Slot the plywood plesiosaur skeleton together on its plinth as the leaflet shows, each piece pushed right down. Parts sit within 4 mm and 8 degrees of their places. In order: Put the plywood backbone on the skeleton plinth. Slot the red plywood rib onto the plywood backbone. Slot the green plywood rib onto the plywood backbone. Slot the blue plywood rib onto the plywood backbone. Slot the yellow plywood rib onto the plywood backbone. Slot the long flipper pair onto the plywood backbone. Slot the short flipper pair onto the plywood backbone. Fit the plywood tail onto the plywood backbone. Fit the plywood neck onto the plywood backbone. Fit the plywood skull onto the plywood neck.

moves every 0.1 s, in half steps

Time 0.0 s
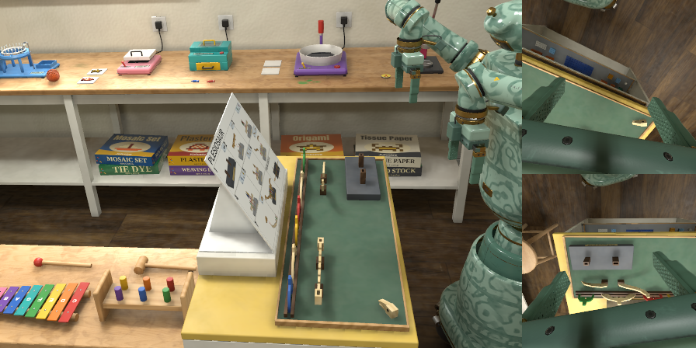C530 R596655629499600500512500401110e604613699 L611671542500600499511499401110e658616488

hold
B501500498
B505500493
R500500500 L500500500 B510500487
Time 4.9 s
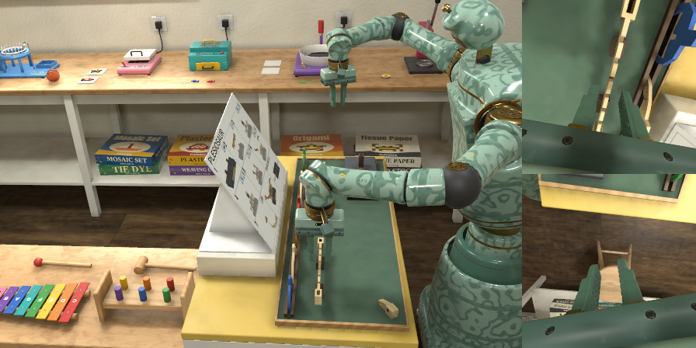C530 R557691699500600500403500478023e614638743 L524717519501600498401501512028e592653497

hold
L500498500500500500500
hold
hold
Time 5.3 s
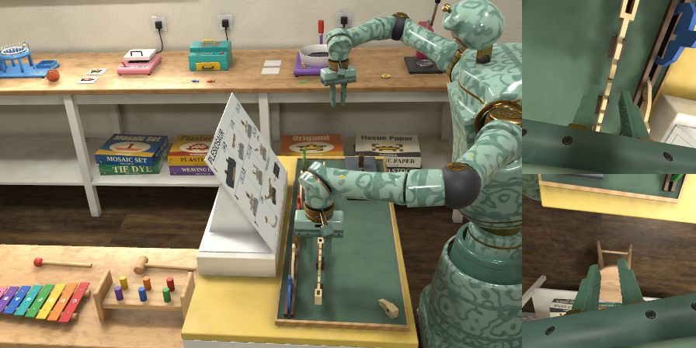C530 R557691699500600500403500477023e614638743 L524717519500600498401501512028e592653498

hold
hold
L503498501
R502498499
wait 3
L502506499
L502516499
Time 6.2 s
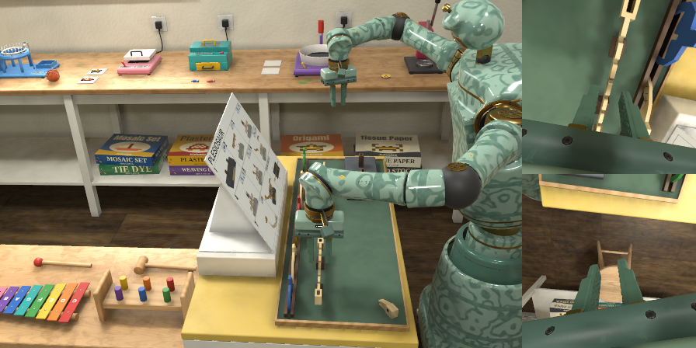C530 R557691699500600500403500477023e614638743 L524718520501600498401501512028e592653497

L502524499e496502502
L500526500
L500522500
L502518499
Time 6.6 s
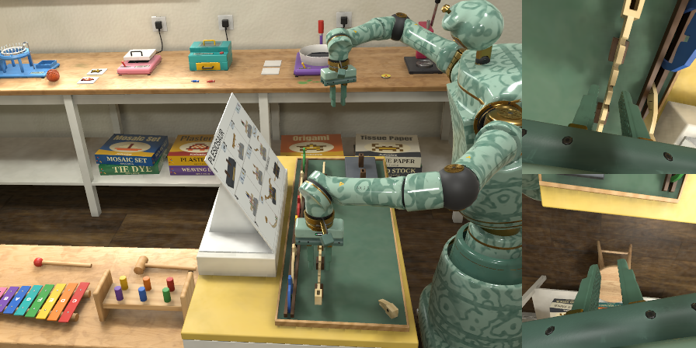C530 R557691699500600500403500477023e614638744 L524723519501600498401501512028e592654498

L500510500
L500504500
hold
hold
L503498501500500500472
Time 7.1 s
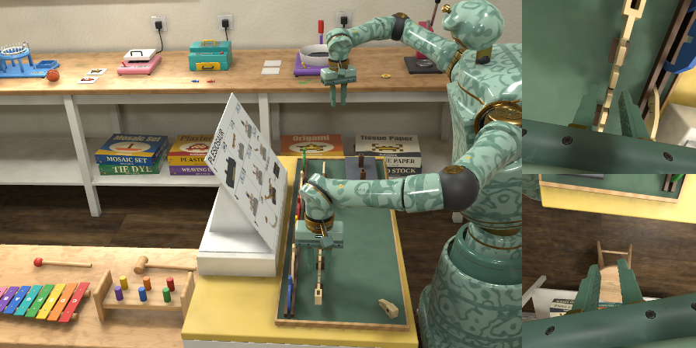C530 R557691699500600500403500477023e614638744 L524724519500600498401501512028e591655498

hold
L500500500
hold
L500496500
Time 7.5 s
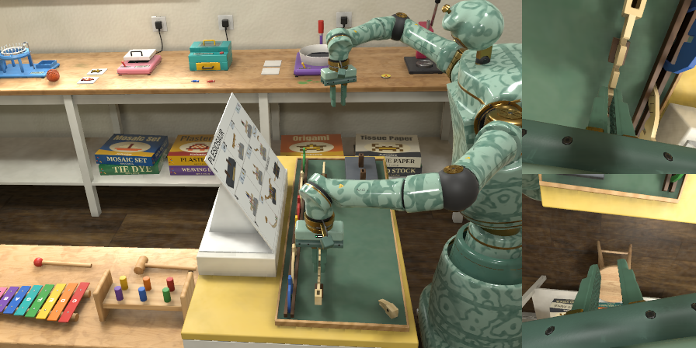C530 R557691699500600500403500477023e614638744 L524724519501600498401501512005e591655498

L502480499
L503458501
L502432506
L507416517
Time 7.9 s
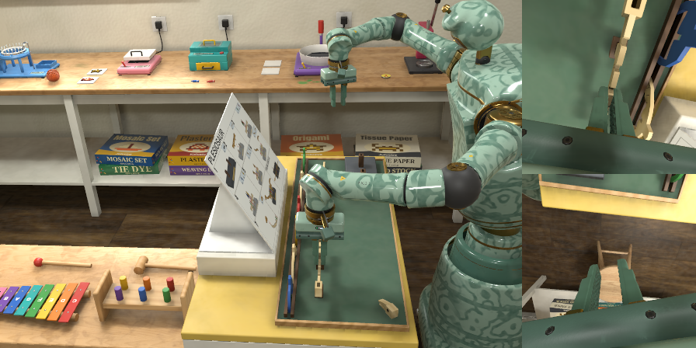C530 R557691699500600500403500477023e614638744 L524716520500600498401500512005e592652497

L516420541
L527436567
L534462588
L539484599e485478515
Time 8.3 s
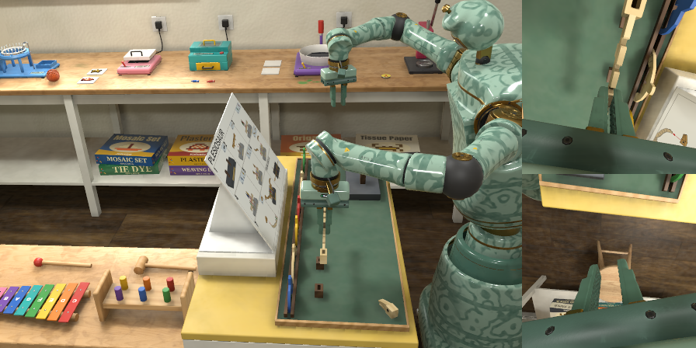C530 R557691699500600500403500477023e614638744 L529703532499600498401500512005e592647498

L541496604
L542498606
L542502606
L541500604
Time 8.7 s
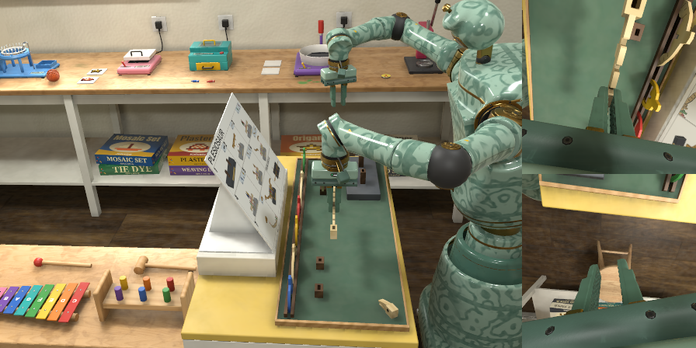C530 R557691699500600500403500477023e614638743 L537703555499600498401500512005e587644503

L541500604
L542500606502498499500
L541500604e458478560
L541498604e459476566
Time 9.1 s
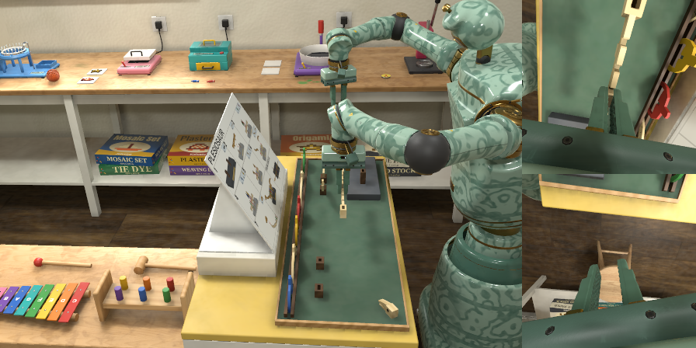C530 R557691699500600500403500477023e614638743 L545703577499600498401500511005e578640514

L541498604e460476574
L542500606e462478582
L541500604e465484585
L541500604
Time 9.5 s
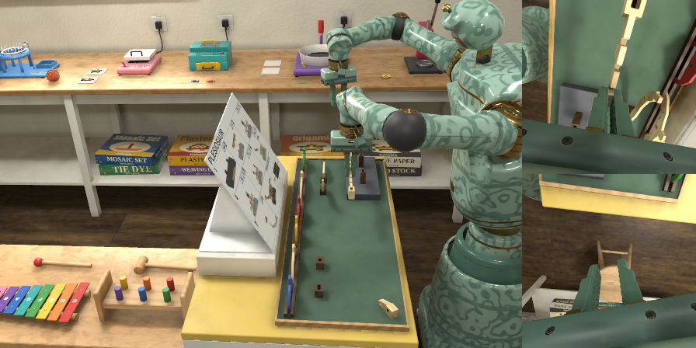C530 R557691699500600500403500477023e614638743 L553703599499600498401499511005e570635530

L539500605
L539498605
L541498604
L541500604
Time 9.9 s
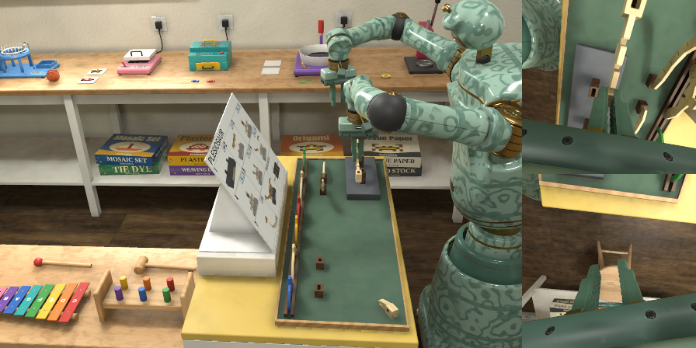C530 R557691699500600500403500477023e614638743 L561703621499600499401499511005e566633551

L537506595
L531512580
L520516550
L508518523
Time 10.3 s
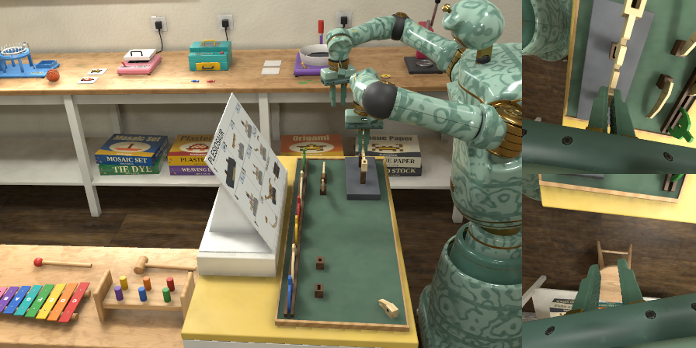C530 R557691699500600500403500477023e614638743 L567705638499600499401499511005e566633568

L502514506
hold
hold
hold
L500500500
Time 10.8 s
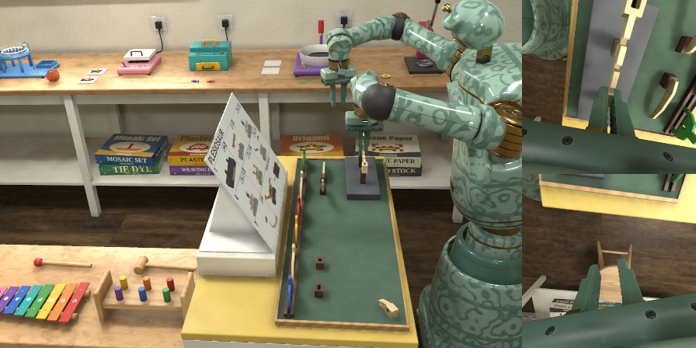C530 R557691699500600500403500477023e614638743 L568707638499600499401499511005e565635568

L498502501
L498506501
L500508500
L502508499
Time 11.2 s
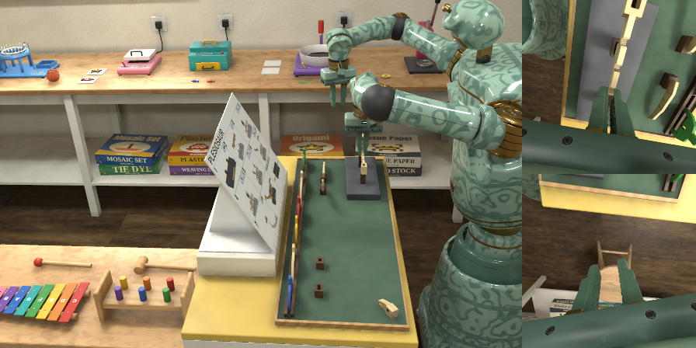C530 R557691699500600500403500477023e614638743 L567708639499600499401499511005e565636569

L502508499
L502508499
L500510500501500502500
hold
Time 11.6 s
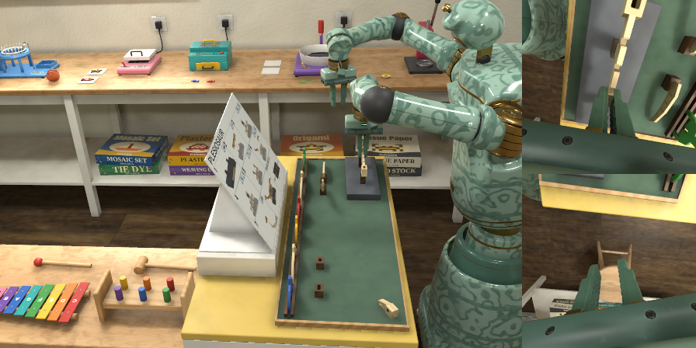C530 R557691699500600500403500477023e614638743 L567710639499600499401499511005e565637569

hold
hold
L500504500
L500510500
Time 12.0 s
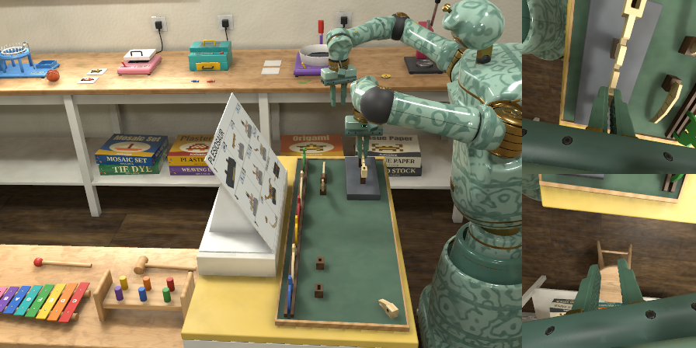C530 R557691699500600500403500477023e614638743 L567711639498600499401498511005e565637569

L500516500
L500516500
L500510500
L500506500500500500513
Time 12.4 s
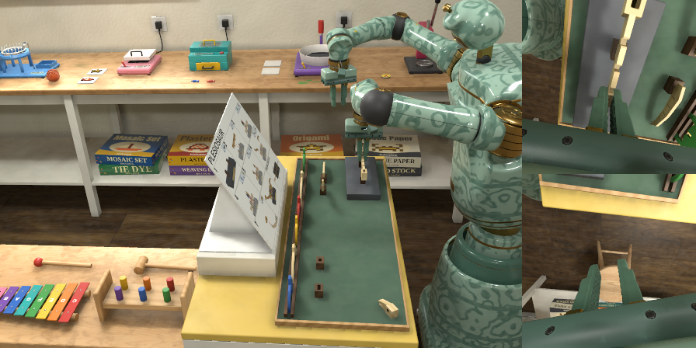C530 R557690699500600500403500477023e614638743 L567713639498600500401498511005e565639569

hold
hold
hold
L502494499
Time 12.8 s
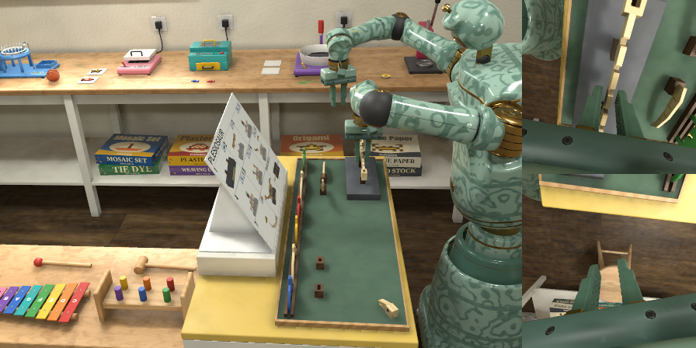C530 R557691699500600500403500477023e614638743 L567714639499600500401499511018e564639569

L502478499
L499460498
L491450489
L476448475500500500506
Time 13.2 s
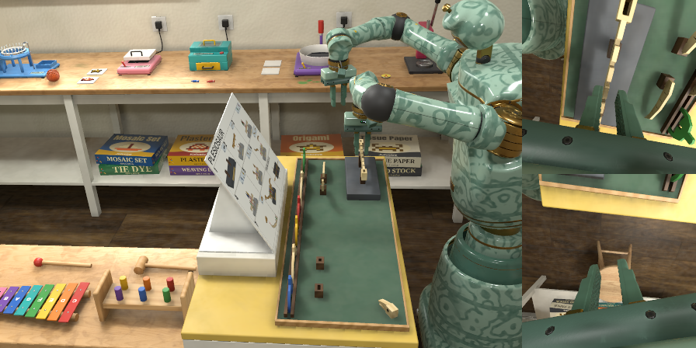C530 R557691699500600500403500477023e614638743 L566706637498600500401498511019e565635568

L453462453
L432478434
L421490423
L421496423
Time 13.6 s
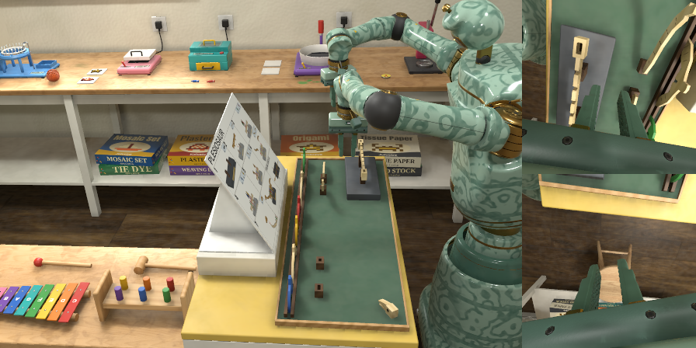C530 R557691699500600500403500477023e614638743 L551702623499600500401499511024e565634555

L421498423
L421500423
L420500421498502501500
L418500422
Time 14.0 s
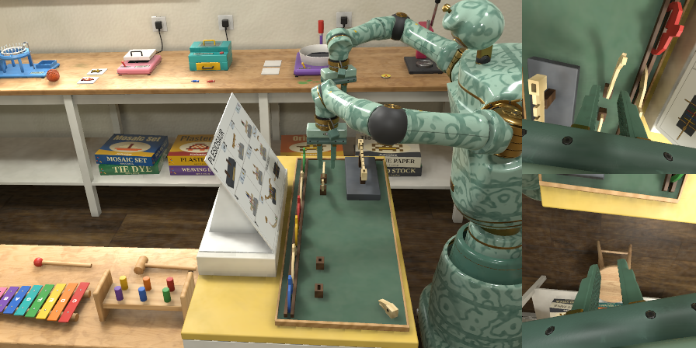C530 R557691699500600500403500477023e614638743 L534702606499600499401500512024e566638543

L419498424
L422502425
L428514429
L440528441
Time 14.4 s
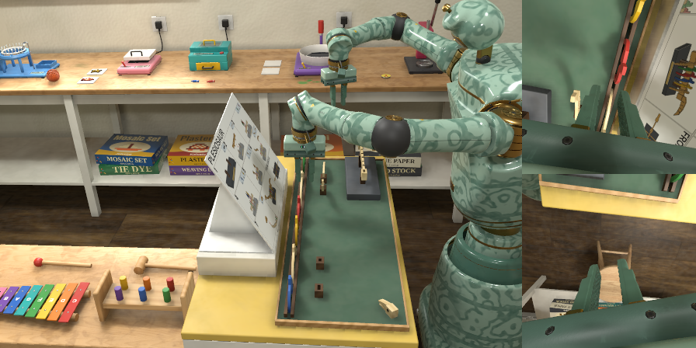C530 R557691699500600500403500477023e614638743 L519704591500600499401500512024e566643537

L462534462
L485530485
L497518499
hold
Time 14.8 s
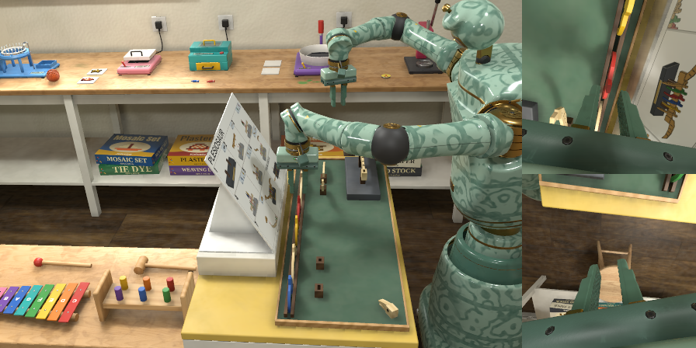C530 R557691699500600500403500477023e614638743 L515709587500600498401500512024e566648537

hold
hold
L502508499
L502518499
L500526500
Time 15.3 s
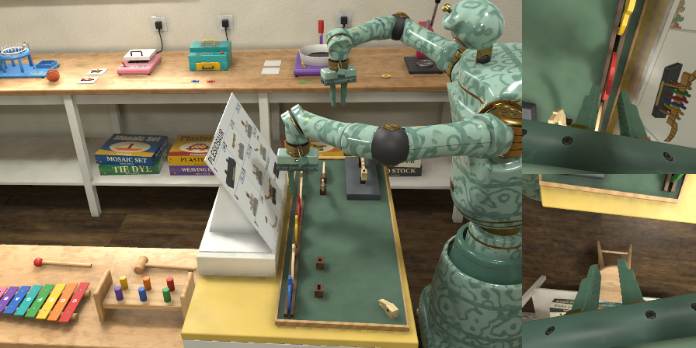C530 R557691699500600500403500477023e614638743 L515711587499600498401500512024e566649537

L500528500
L502524499
L502518499
L500510500
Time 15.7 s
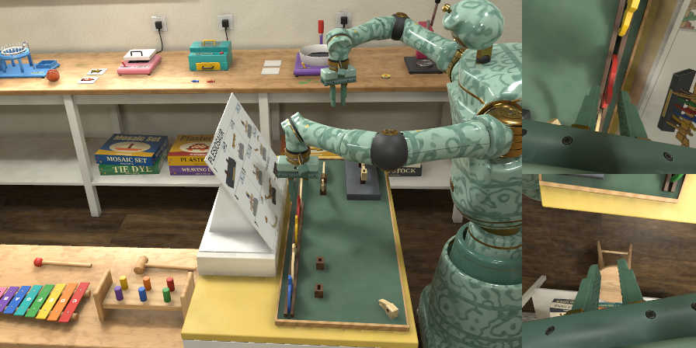C530 R557691699500600500403500477023e614638743 L515717587499600498401500512024e565652537

L500506500
hold
hold
hold
L503498501500500500476
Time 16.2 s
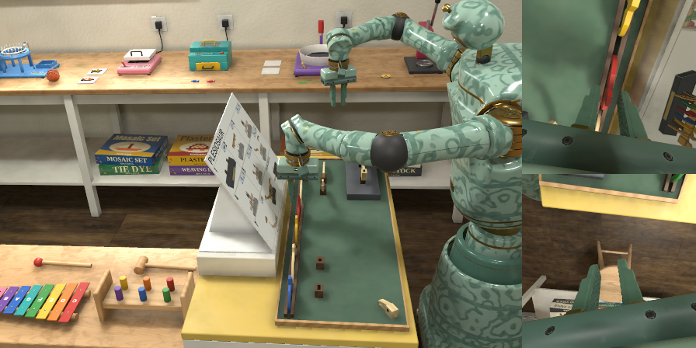C530 R557691699500600500403500477023e614638743 L515718587499600498401500512024e565652537

hold
hold
hold
L500488500
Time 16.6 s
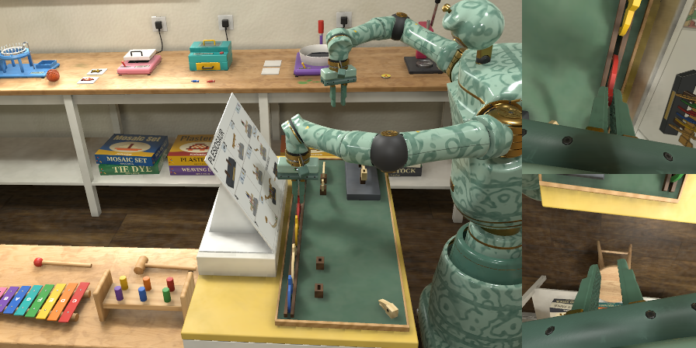C530 R557691699500600500403500477023e614638743 L515717587499600498401500512005e565652537

L500468500
L500446500500508500500e504464498
L502428499500522500500
L505418502500532500500
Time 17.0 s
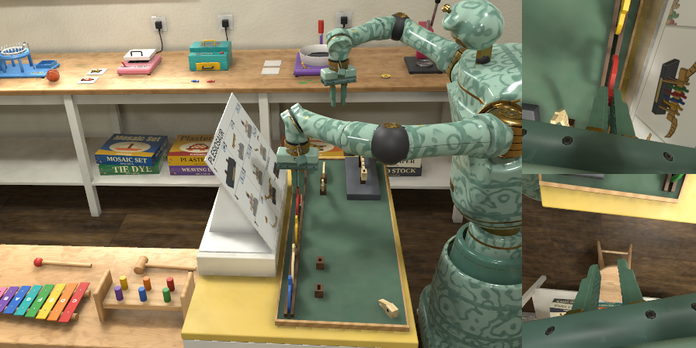C530 R557691699500600500403500477023e614638743 L515708587499600498402500519005e566646537

L507418506500538500500
L517426514500540500500
L531436526499538498500
L543452538499538498500
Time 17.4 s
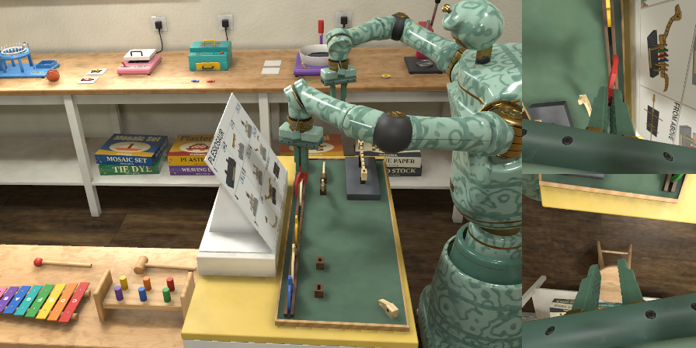C530 R557691699500600500403500477023e614638744 L518692590499600499411500545005e567640537

L553470547500538500500
L559486551500538500500
L559494551500538500500
L560498553499538498500
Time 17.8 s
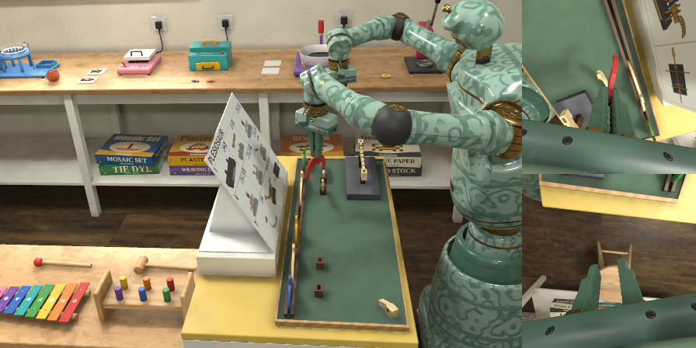C530 R557691699500600500403500477023e614638743 L530688601499600498427500568005e567637539

L561500554499538498500
L561500554499538498500
L560500553502538499500
L560498553502538499500
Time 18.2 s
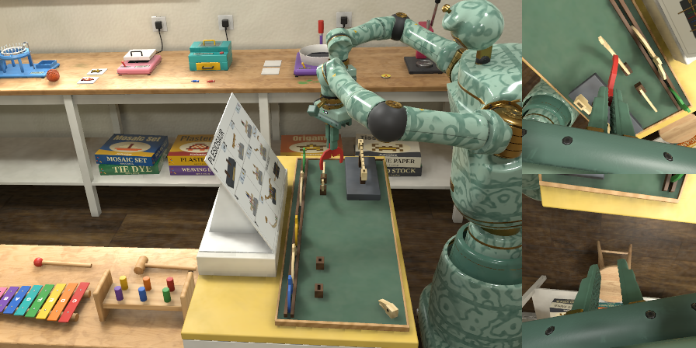C530 R557691699500600500403500477023e614638743 L542688613499600498449501586005e565637545

L560500553500540500500
L560500553499538498500
L560500553501538497500
L560504553502538499500
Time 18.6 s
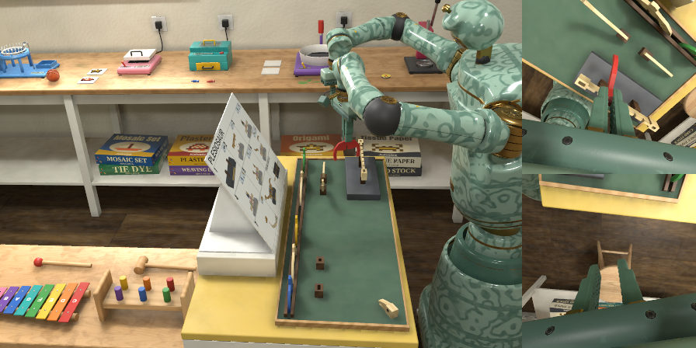C530 R557691699500600500403500477023e614638743 L554688624500600498475501597005e564638553

L559512551500538500500
L552526545500538500500
L542544536502536499500
L528552525502528499500
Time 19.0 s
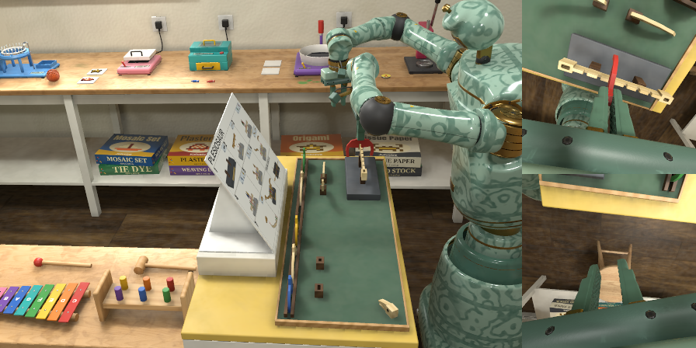C530 R557691699500600500403500477023e614638743 L565694634499600499503501600005e563643563

L514546511500516500500
L505528502
L502512499
hold
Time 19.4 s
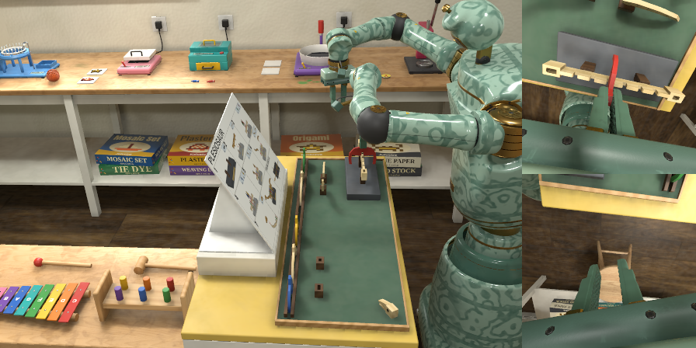C530 R557691699500600500403500477023e614638743 L567700635499600499510501599005e562648564

hold
hold
L502502499
L501506497
L501510497
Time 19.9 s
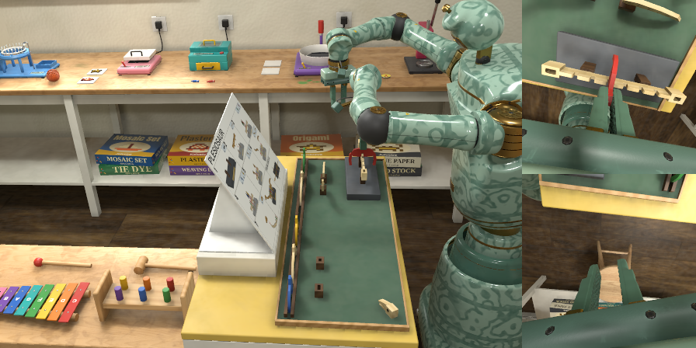C530 R557691699500600500403500477023e614638743 L567702635499600499510501599005e562649564

L502514499
L502516499
L502514499
L500514500
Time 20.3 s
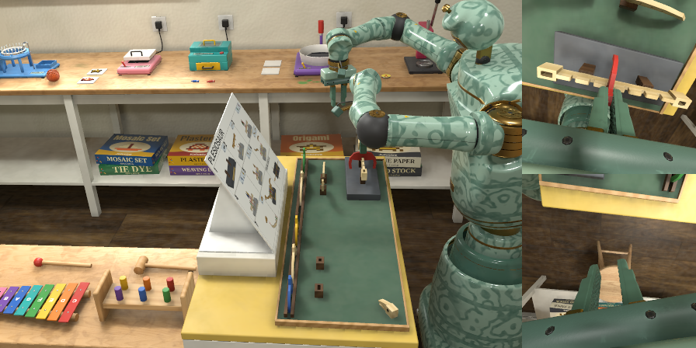C530 R557691699500600500403500477023e614638743 L567705635499600499510501599005e562651564

L500516500
L500518500
L502516499
L502510499501500502500
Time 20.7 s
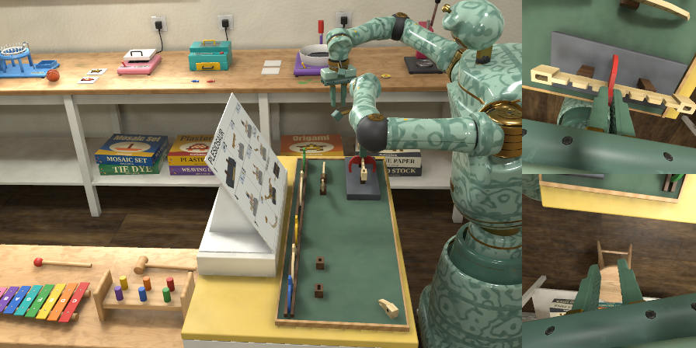C530 R557691699500600500403500477023e614638743 L567708635499600499510501599005e562654564

hold
hold
L500506500499500498510
hold
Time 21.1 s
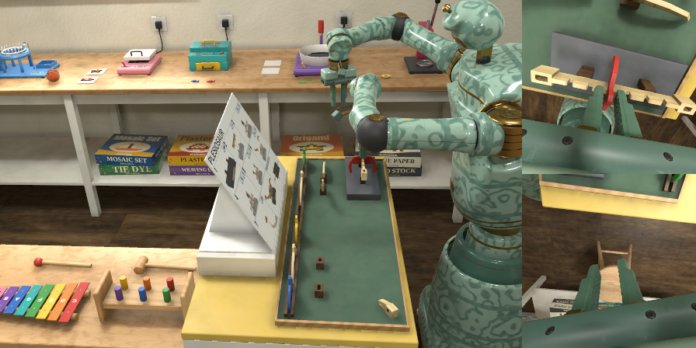C530 R557691699500600500403500477023e614638743 L567708635499600499510502599015e562654564

L500504500500500500500
hold
L502494499
L502476499
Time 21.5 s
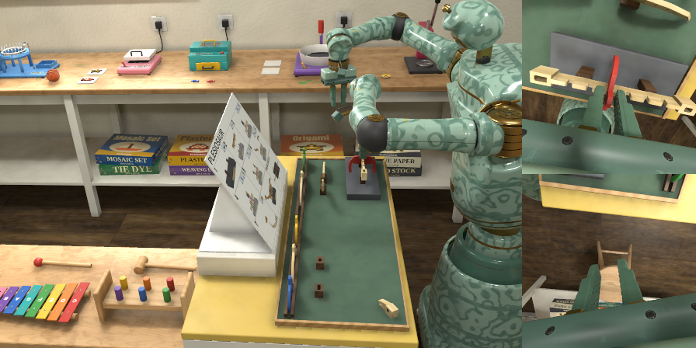C530 R557691699500600500403500477023e614638743 L567708635499600499510501599015e562654564

R499500498 L502458499501500502500
R488504483500502500500 L499456492501498502500
R473510464500506500500 L490464478500496500509
R453520442500514500500 L476478449500486500500
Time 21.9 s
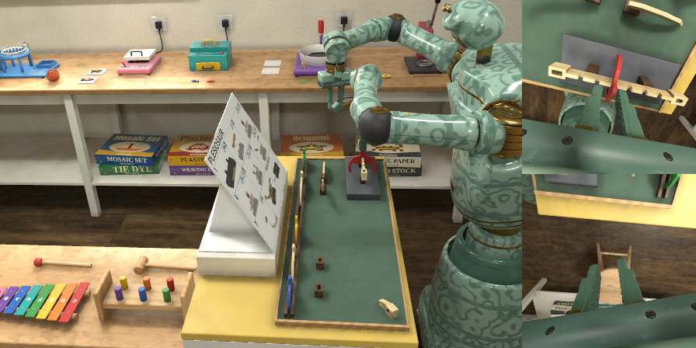C530 R553692694500600499402500481023e610638741 L566700632498600499508501600024e562648562

R440528428500520500500 L464490422500476500500
R433532420501522502500 L458498407500468500500
R432530418501522502500 L456502404500466500500
R432532418501524502500 L455504402499466498500
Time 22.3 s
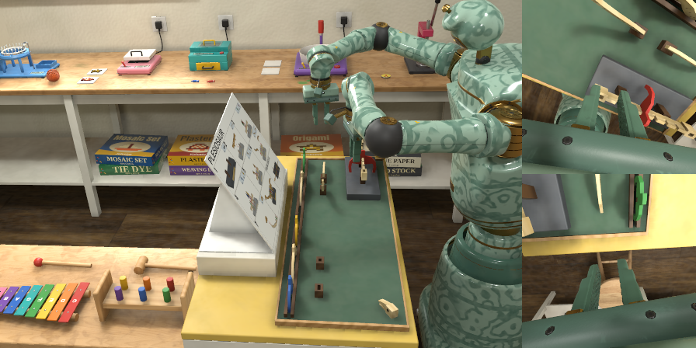C530 R539699677501600500400501497023e595641727 L557700613498600499485500599024e564647543

R433532422499524503500 L455504402499468498500
R438532429499520503500 L455504402500468500500
R448530440499516503500 L456506404498466501500
R467528460501510502500 L456506404498466501500
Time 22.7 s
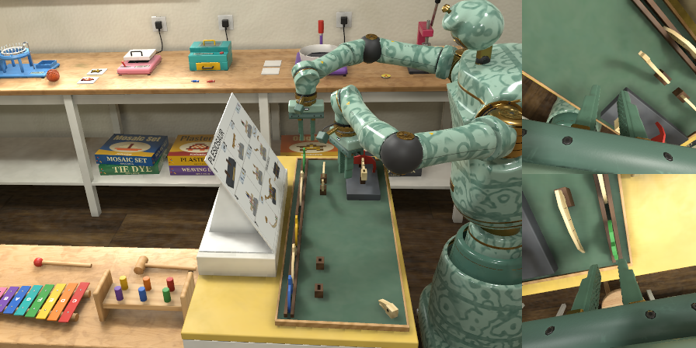C530 R527705663501600499401501510023e584646710 L547701592499600499461501592024e570648526

R483522481 L454504404500468500500
R496512495 L456504404500468500500
L456504404498466501500
L456504404498466501500
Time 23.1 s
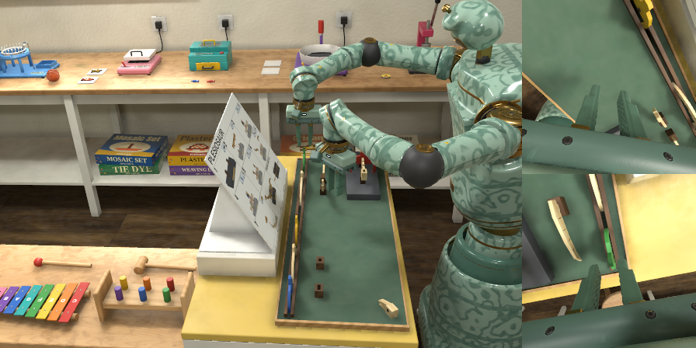C530 R525708662500600500401500511023e582648707 L537702571499600499440501580024e577649513

L456504404500468500500
L455504402500468500500
L455504402498466501500
L456504404498466501500
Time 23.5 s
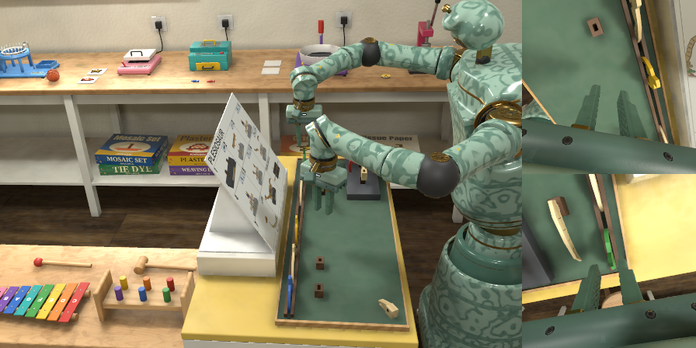C530 R525708662500600500401500511023e582648707 L528703550500600499422501563024e583651505

L455504406498468501500
L454504404498468501500
L456504404499468503500
L456504404501466502500
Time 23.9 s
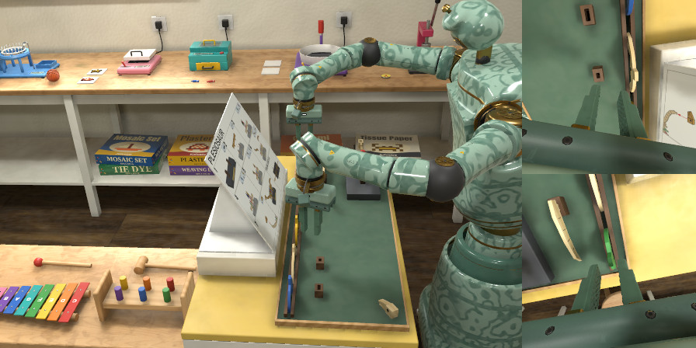C530 R525708662500600500401500511023e582648707 L519705529501600499410501543024e586652503

L454504404500466500500
L454506404498468501500
L455506406498468501500
L459506415499472503500
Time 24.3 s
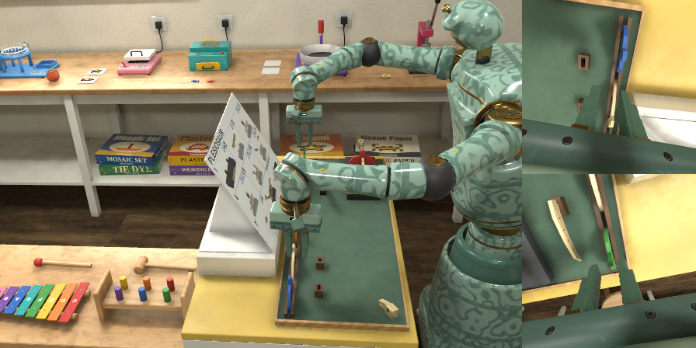C530 R525708662500600500401500511023e582648707 L510706509502600499402502520024e582654507

L465510430499478503500
L479514457496488502500
L489516481496494502500
hold
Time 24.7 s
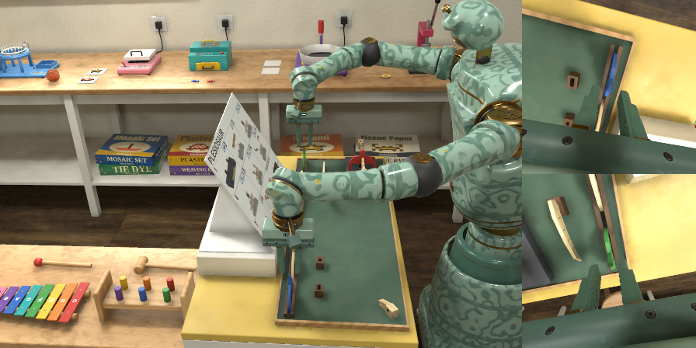C530 R525708662500600500401500511023e582648707 L506709501502600498401502511024e577655513

L498502501
hold
hold
hold
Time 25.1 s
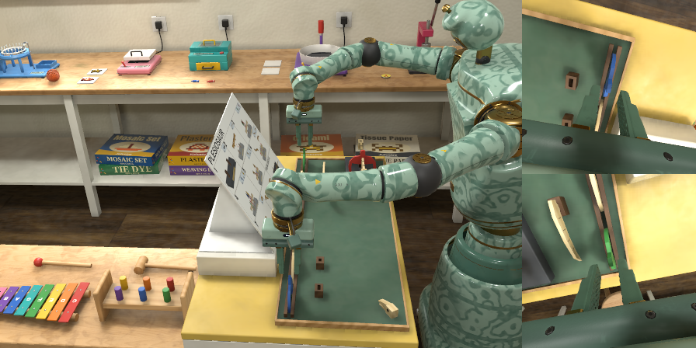C530 R525708662500600500401500511023e582648707 L506709501501600498401501512024e577655513

R500508500
R497518499
R497524499499500503500
R498526501
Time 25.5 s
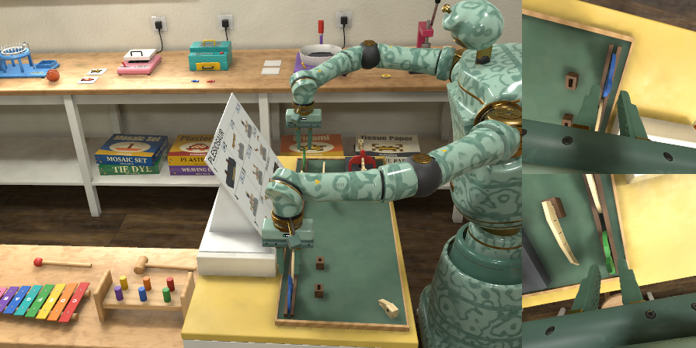C530 R525712662499600499401499511023e582650706 L506709501501600498401501512024e577655513

R501522502
R502518499
R500510500
R500504500
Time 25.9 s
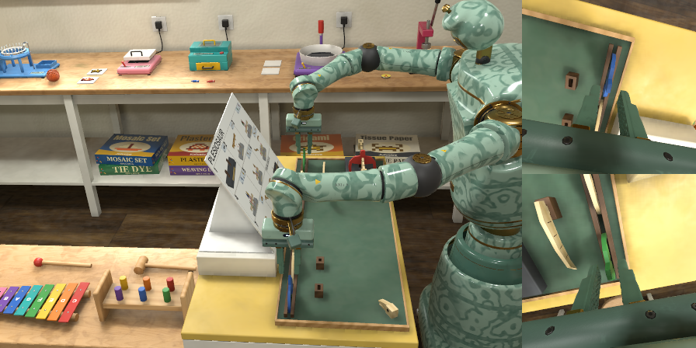C530 R525715662499600499401499511023e582652707 L506709501501600498401501512024e577655513

hold
R502500499500500500476
hold
hold
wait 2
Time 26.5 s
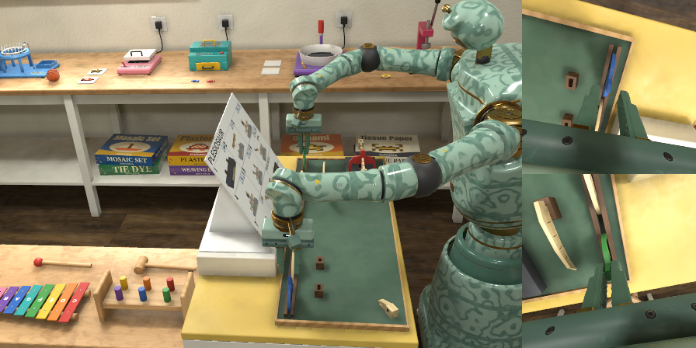C530 R525716662499600499401499511005e582653707 L506709501501600498401501512024e577655513

hold
R501496502
R503478501
R503456501500496500500
